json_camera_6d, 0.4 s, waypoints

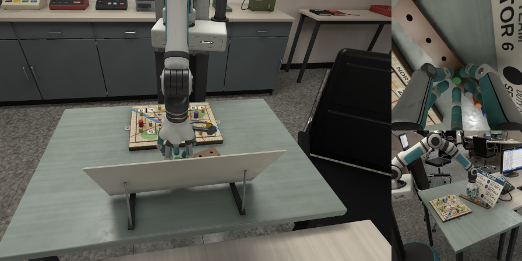R -57 81 735, -4 79 61, -88 26 -39, 29, tips 0 -22 147, 22 -7 147, 13 19 147, -14 19 147, -22 -7 147. Base. Camera 568, 4 -79 -62
{"arm": {"position": [-0.057, 0.081, 0.735], "rotation": [0.469, 0.557, -0.686, -0.882, 0.260, -0.392], "gripper": 0.029, "thumb": [0.000, -0.022, 0.147], "index": [0.022, -0.007, 0.147], "middle": [0.013, 0.019, 0.147], "ring": [-0.014, 0.019, 0.147], "little": [-0.022, -0.007, 0.147]}, "base": [0.000, 0.000, 0.000]}

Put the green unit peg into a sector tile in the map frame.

{"arm": {"position": [-0.058, 0.093, 0.745], "rotation": [0.469, 0.557, -0.686, -0.882, 0.260, -0.393], "gripper": 0.015, "thumb": [0.000, -0.015, 0.147], "index": [0.013, -0.004, 0.147], "middle": [0.009, 0.013, 0.147], "ring": [-0.010, 0.013, 0.147], "little": [-0.014, -0.004, 0.147]}, "base": [0.000, 0.000, 0.000]}
